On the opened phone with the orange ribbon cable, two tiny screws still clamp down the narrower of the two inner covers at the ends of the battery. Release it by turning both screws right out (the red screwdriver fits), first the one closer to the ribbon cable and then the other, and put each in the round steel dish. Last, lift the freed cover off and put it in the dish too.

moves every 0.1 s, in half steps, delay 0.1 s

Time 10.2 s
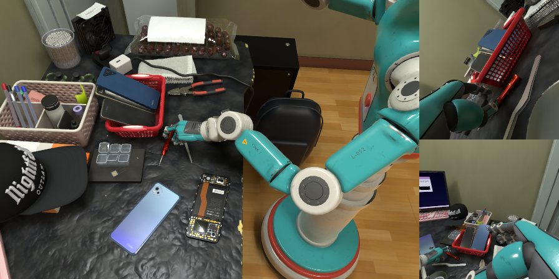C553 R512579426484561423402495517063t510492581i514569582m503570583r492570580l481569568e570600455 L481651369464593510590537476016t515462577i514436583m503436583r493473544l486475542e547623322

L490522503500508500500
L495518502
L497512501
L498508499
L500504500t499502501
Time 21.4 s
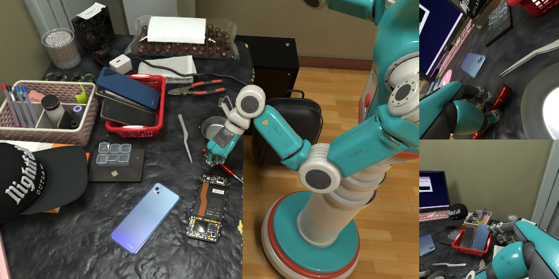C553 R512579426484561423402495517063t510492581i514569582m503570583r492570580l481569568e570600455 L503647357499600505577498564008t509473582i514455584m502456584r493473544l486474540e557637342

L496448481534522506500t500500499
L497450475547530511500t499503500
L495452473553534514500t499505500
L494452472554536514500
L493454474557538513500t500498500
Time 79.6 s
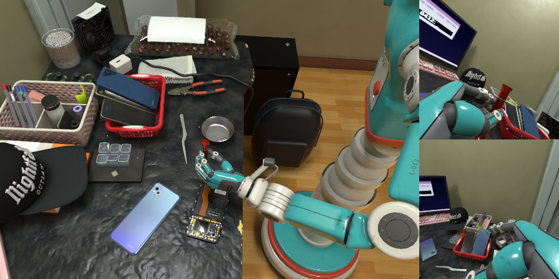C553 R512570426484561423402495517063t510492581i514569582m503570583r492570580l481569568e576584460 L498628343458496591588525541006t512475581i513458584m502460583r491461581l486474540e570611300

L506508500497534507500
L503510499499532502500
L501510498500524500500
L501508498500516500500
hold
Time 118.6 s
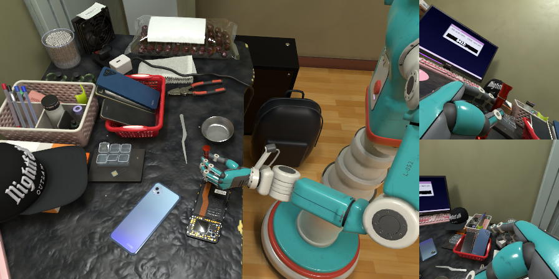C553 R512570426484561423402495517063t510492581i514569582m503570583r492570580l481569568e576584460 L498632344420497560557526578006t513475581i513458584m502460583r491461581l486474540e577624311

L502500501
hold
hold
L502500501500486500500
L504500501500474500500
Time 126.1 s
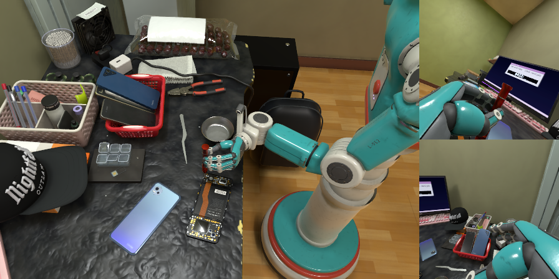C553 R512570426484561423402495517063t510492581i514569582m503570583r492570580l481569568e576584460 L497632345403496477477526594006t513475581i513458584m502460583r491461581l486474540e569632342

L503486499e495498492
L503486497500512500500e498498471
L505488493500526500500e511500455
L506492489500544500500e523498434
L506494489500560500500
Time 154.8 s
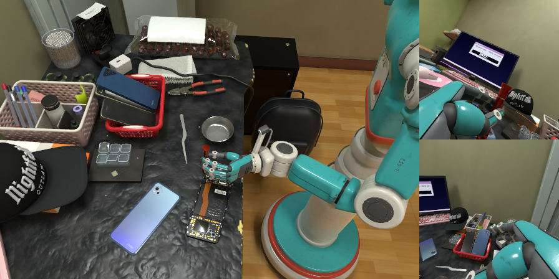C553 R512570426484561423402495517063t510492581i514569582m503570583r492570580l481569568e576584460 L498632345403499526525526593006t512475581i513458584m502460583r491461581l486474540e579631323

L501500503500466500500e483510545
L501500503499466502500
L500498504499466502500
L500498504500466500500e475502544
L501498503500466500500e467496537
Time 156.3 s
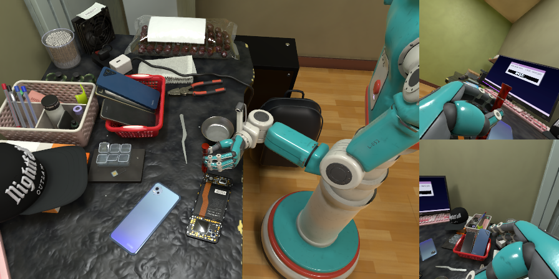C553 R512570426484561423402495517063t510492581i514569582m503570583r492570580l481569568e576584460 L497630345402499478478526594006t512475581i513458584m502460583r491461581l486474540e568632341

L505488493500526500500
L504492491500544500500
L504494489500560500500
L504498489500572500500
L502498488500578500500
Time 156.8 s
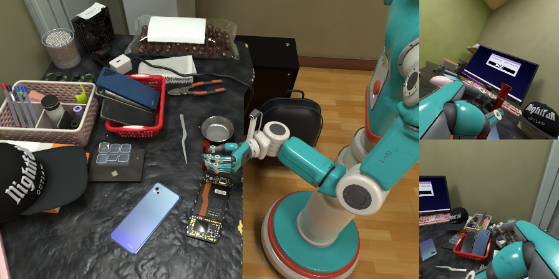C553 R512570426484561423402495517063t510492581i514569582m503570583r492570580l481569568e576584460 L498629345402499521520527594006t512475581i513458584m502460583r491461581l486474540e574629321

L500498489500580500500e498440399
L499498491499580502500e483430414
L497500490499578502500
L497502490500578500500
L495502492500576500500
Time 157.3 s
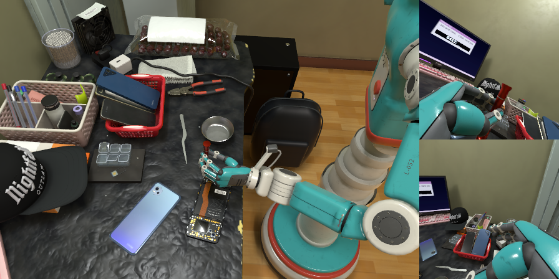C553 R512570426484561423402495517063t510492581i514569582m503570583r492570580l481569568e576584460 L498629344441498581578528557006t512475581i513458584m502460583r491461581l486474540e571612301

L495502492501570498500
L498502495501558498500
L501504498501542498500
L501506503501524498500
L503504503
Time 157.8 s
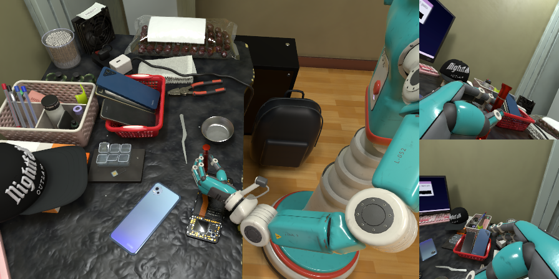C553 R512570426484561423402495517063t510492581i514569582m503570583r492570580l481569568e576584460 L497631343483499599595526517006t512475581i513458584m502460583r491461581l486474540e561607301

L504504501
L504506501
hold
hold
hold
L506498502499486502500
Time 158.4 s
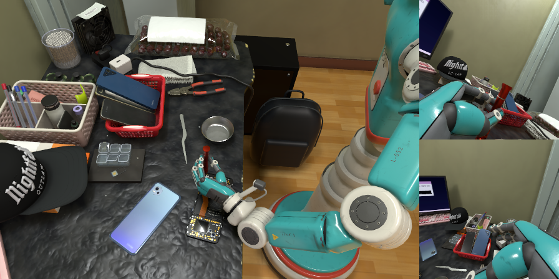C553 R512570426484561423402495517063t510492581i514569582m503570583r492570580l481569568e576584460 L498632343483499599595526516006t512475581i513458584m502460583r491461581l486474540e561608302

L507498503499472502500
L507498503500466500500
L507500503500466500500
L507500505500466500500
L505498504500466500500
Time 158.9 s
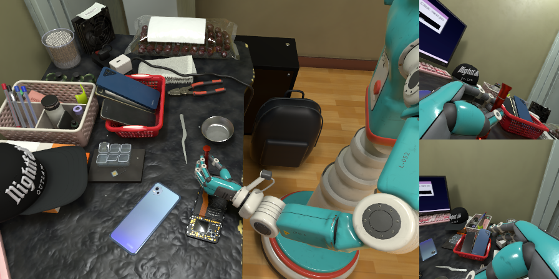C553 R512570426484561423402495517063t510492581i514569582m503570583r492570580l481569568e576584460 L498632343459499591588527540006t512475581i513458584m502460583r491461581l486474540e568611301

L505498504500466500500e522526510
L505498504500466500500
L505498504500466500500
L505498504500466500500
L505498504500466500500
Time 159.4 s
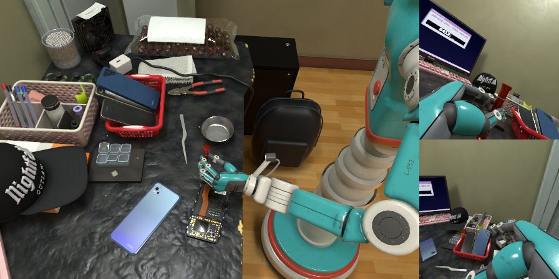C553 R512570426484561423402495517063t510492581i514569582m503570583r492570580l481569568e576584460 L498632344430499572569526567006t512475581i513458584m502460583r491461581l486474540e574619305

L505498504499466502500
L503500503497466501500
L503498503498466499500
L504498506500466500500
L504500506500466500500
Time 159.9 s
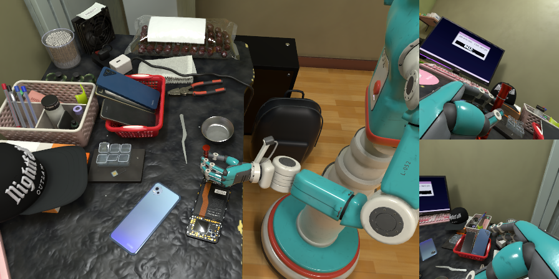C553 R512570426484561423402495517063t510492581i514569582m503570583r492570580l481569568e576584460 L498632344413499550548527584006t512475581i513458584m502460583r491461581l486474540e578627314

L502500505500466500500
L503498503500466500500
L503498503500466500500
L500498504500466500500
L500498504500466500500
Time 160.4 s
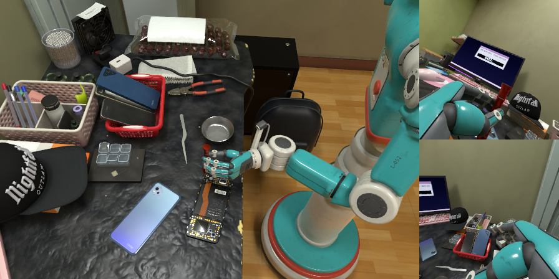C553 R512570426484561423402495517063t510492581i514569582m503570583r492570580l481569568e576584460 L498632345401500517516527595006t512475581i513458584m502460583r491461581l486474540e577632327

L501498503500466500500e478504547
L501498503500466500500
L501498503499466502500e469498542
L501500503499466502500
L499500502502470501500e467492537
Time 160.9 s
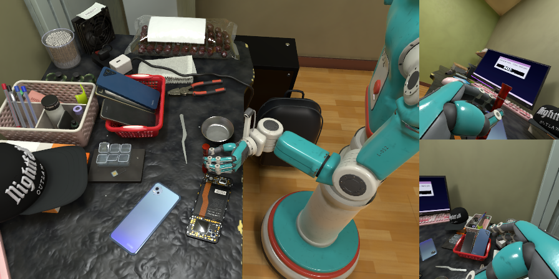C553 R512570426484561423402495517063t510492581i514569582m503570583r492570580l481569568e576584460 L498632345401499488488527595006t512475581i513458584m502460583r491461581l486474540e571633339

L499498502502480501500
hold
hold
hold
L503492497
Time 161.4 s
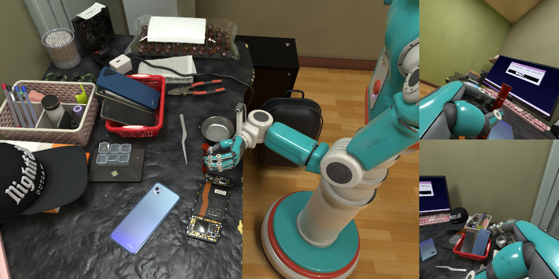C553 R512570426484561423402495517063t510492581i514569582m503570583r492570580l481569568e576584460 L497632345403499476477527594006t512475581i513458584m502460583r491461581l486474540e568632342

L503486497500502500500
L504484495500514500500e503500475
L505488493500528500500e511500455
L505492491500544500500e521498433
L506496489500558500500
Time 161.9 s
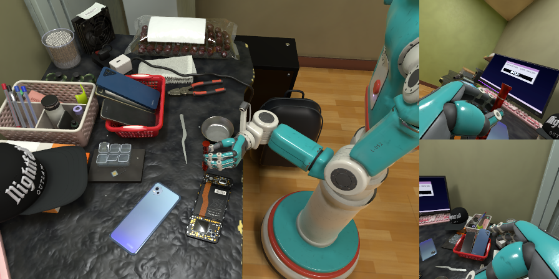C553 R512570426484561423402495517063t510492581i514569582m503570583r492570580l481569568e576584460 L498629345400499490490527596006t512475581i513458584m502460583r491461581l486474540e572632332

L506498489500572500500
L504498489500578500500
L504498491500580500500
L502498490499580502500
L500498489499580502500
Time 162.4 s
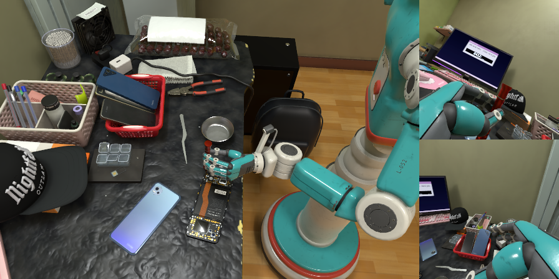C553 R512570426484561423402495517063t510492581i514569582m503570583r492570580l481569568e576584460 L499629344417499555553527581006t512475581i513458584m502460583r491461581l486474540e575620306

L499502491500578500500
L498502493501574498500
L497502492501570498500
L498502495501558498500
L501504498501542498500
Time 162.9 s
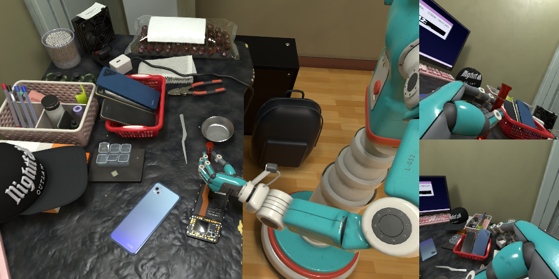C553 R512570426484561423402495517063t510492581i514569582m503570583r492570580l481569568e576584460 L499630343469499595591527530006t512475581i513458584m502460583r491461581l486474540e565607299

L502502501500522500500
L503498503500508500500
hold
L504498501
L502498501
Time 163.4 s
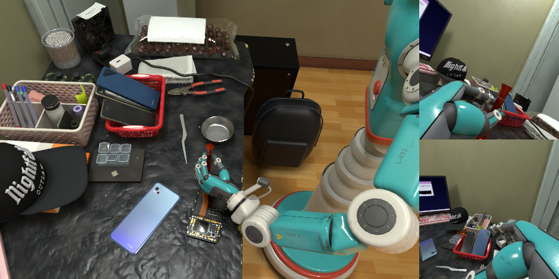C553 R512570426484561423402495517063t510492581i514569582m503570583r492570580l481569568e576584460 L499630343483499599595527516006t512475581i513458584m502460583r491461581l486474540e563607300

L497500501
L495502502
L497502501
L500502500
L502504501
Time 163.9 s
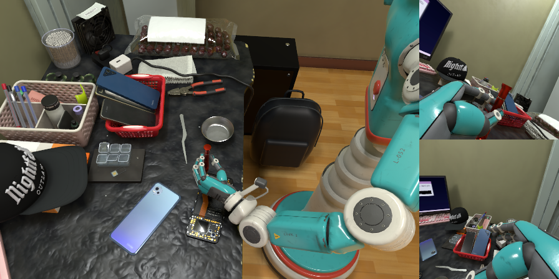C553 R512570426484561423402495517063t510492581i514569582m503570583r492570580l481569568e576584460 L498631343483499599595527517006t512475581i513458584m502460583r491461581l486474540e562608301

L502506501
hold
hold
hold
L504498501500486500500
L506498502500472500500
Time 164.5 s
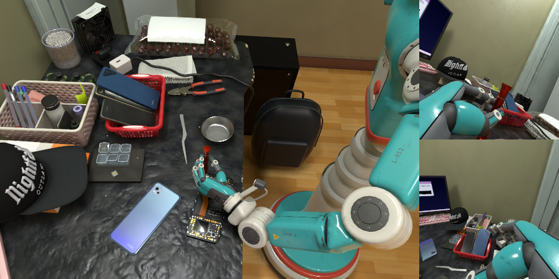C553 R512570426484561423402495517063t510492581i514569582m503570583r492570580l481569568e576584460 L498632343479499598594527520006t512475581i513458584m502460583r491461581l486474540e562609302

L506498500498466499500
L506498502498466499500
L507500503500466500500
L507500505500466500500e522524509
L505498504500466500500
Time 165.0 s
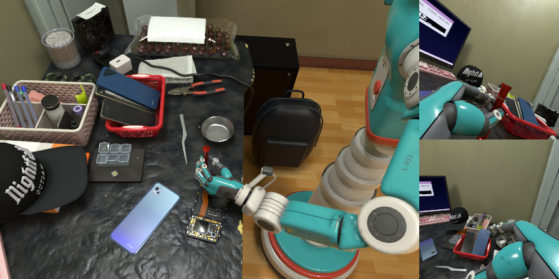C553 R512570426484561423402495517063t510492581i514569582m503570583r492570580l481569568e576584460 L498632343450500587584526548006t512475581i513458584m502460583r491461581l486474540e570613301

L505498504500466500500
L505498504499466502500
L505498504499466502500
L503498503500466500500
L503498503500466500500
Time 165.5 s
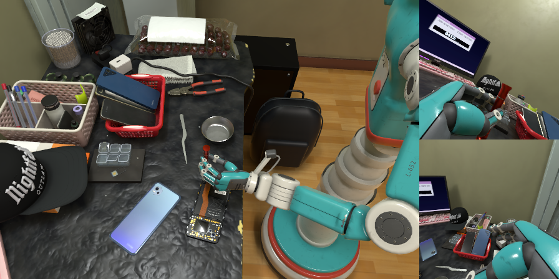C553 R512570426484561423402495517063t510492581i514569582m503570583r492570580l481569568e576584460 L498632344428499569567526570006t512475581i513458584m502460583r491461581l486474540e577621307

L505500504500466500500
L504500506500466500500
L502500505498466499500
L503498503498466499500
L503498503500466500500
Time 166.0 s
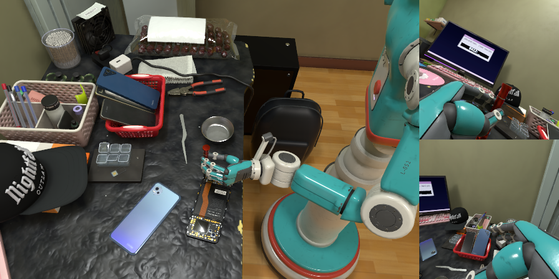C553 R512570426484561423402495517063t510492581i514569582m503570583r492570580l481569568e576584460 L498632344409500541539527588006t512475581i513458584m502460583r491461581l486474540e579629318

L502498505500466500500
L502498505499466502500
L501498503499466502500
L501498503500466500500
L500498504502466501500e477504545
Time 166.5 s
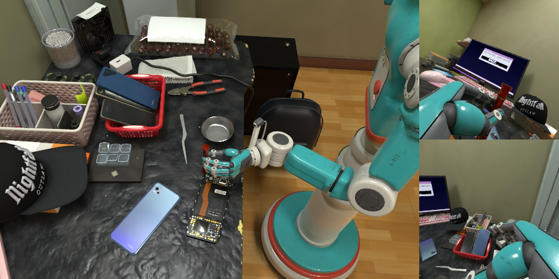C553 R512570426484561423402495517063t510492581i514569582m503570583r492570580l481569568e576584460 L498632345401500510510527596006t512475581i513458584m502460583r491461581l486474540e578633332

L500500504502466501500
L501500503500468500500e466496534
L501500503500468500500e461492530
L499500502500468500500
L500500500500480500500e474492522
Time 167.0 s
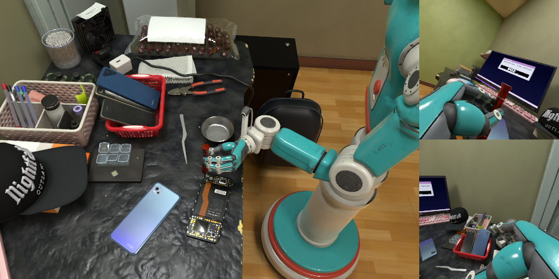C553 R512570426483561423402495517063t510492581i514569582m503570583r492570580l481569568e576584460 L497632345402500482483526595006t512475581i513458584m502460583r491461581l486474540e570632341

hold
hold
L501498496500500500500
hold
hold
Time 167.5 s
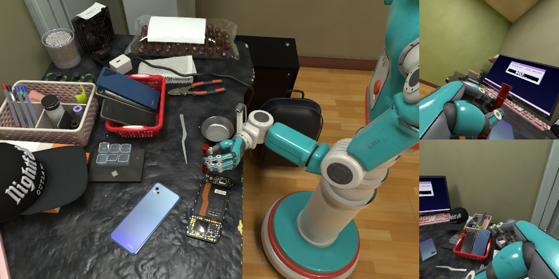C553 R512570426484561423402495517063t510492581i514569582m503570583r492570580l481569568e576584460 L497632345403500476477527594006t512475581i513458584m502460583r491461581l486474540e568632341

L503492499
L503486497500502500500
L504486495500512500500e500500477
L504488495500526500500e510500457
L505492493500546500500e520498435
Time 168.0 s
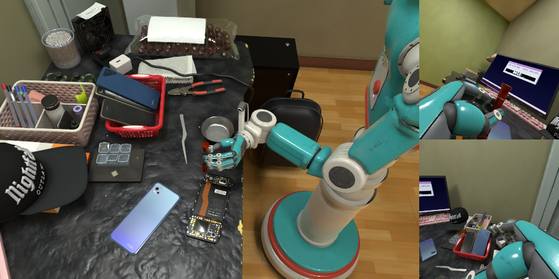C553 R512570426484561423402495517063t510492581i514569582m503570583r492570580l481569568e576584460 L497630345401500490490527596006t512475581i513458584m502460583r491461581l486474540e570632336

L504496491500560500500e526490416
L504496489500570500500
L502498488500576500500
L500498489502580501500
L499498491501580503500
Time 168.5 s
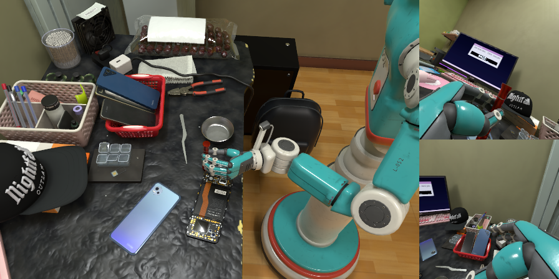C553 R512570426484561423402495517063t510492581i514569582m503570583r492570580l481569568e576584460 L498629344416499555552527581006t512475581i513458584m502460583r491461581l486474540e575624311

L497498490499580502500
L497502490500580500500
L495502492500576500500
L494502493501570498500
L498504495501556498500
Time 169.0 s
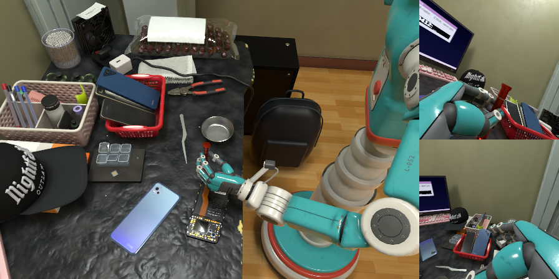C553 R512570426484561423402495517063t510492581i514569582m503570583r492570580l481569568e576584460 L497630343469499595591527530006t512475581i513458584m502460583r491461581l486474540e566608300

L501504498501542498500
L502504501500524500500
L503504503
L504506501
L504506501500500500500
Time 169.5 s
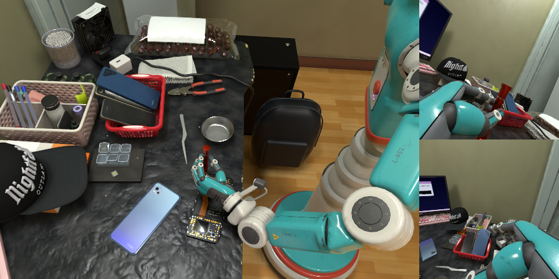C553 R512570426484561423402495517063t510492581i514569582m503570583r492570580l481569568e576584460 L498632343483500599595527516006t512475581i513458584m502460583r491461581l486474540e561608302

hold
hold
hold
L504494501
L504490501
hold
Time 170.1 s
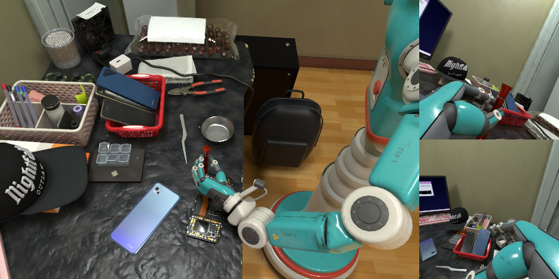C553 R512570426484561423402495517063t510492581i514569582m503570583r492570580l481569568e576584460 L498632343483500599595527516006t512475581i513458584m502460583r491461581l486474540e561607302

L504498501
L504504501
L504506501
hold
hold
